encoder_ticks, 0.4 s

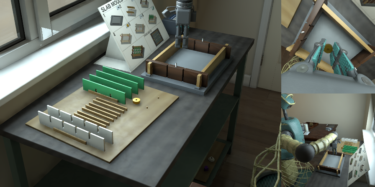R joints 105 48 72 123 94 79 -112, 612 -144 142, 1 1 -100, 9 -100 -1, 24. Torso joints 589. Camera 451 1269 754, 20 -83 -52, -97 -23 0
3238,2595,2873,3443,3122,2944,770,24,589

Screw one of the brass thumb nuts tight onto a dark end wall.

3256,2759,2853,3516,3104,2976,471,15,589
